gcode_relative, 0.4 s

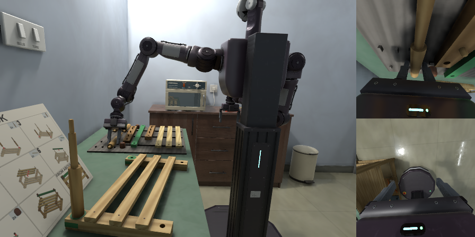R 375 -14 72, 0 0 -100, 0 -100 0, 110. L 7 687 25, -53 1 -85, -2 -100 0, 35. Base. Camera -996 406 367, 98 -4 -21, -4 -100 3

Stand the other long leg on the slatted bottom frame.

T2 G91 G1 X-0.4 Y-0.4 Z1.9 A0.0 B0.0 C0.0 S1.5
